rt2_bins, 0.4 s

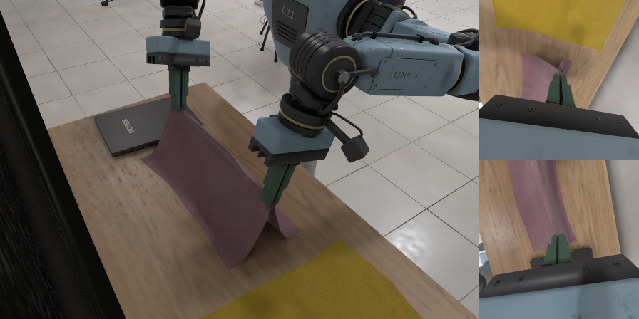R 526 185 122, 28 41 -87, 95 -2 30, 2. L 520 470 118, 30 0 -95, 95 -2 30, 2. Camera 801 780 545, -44 -62 -65, -83 56 3

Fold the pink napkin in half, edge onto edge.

0 159 127 173 128 90 128 250 159 127 173 127 92 128 254
